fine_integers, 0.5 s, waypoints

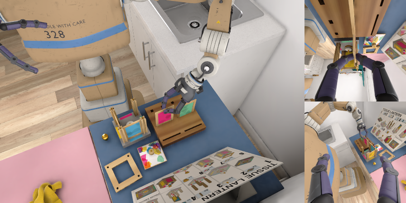R 273 -67 429, 8 82 -56, 94 -25 -23, 126, tips 0 -74 146, 0 74 147. L 410 283 146, 11 -63 -77, 98 19 -1, 0, tips 0 7 145, 0 -8 146. Base. Camera 800 174 872, -51 8 -85, 22 98 -4
27318,-6742,42856,-18872,-12788,-7620,12610,0,-7439,14612,0,7362,14674,40966,28269,14593,16249,19664,-5900,0,0,722,14542,0,-818,14605,0,0,0

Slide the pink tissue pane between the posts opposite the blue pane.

27298,-6768,42855,-18867,-12786,-7631,12610,0,-7436,14613,0,7360,14675,36069,16011,27979,15816,19770,-5717,7,0,-478,13943,0,968,13719,21,24,0
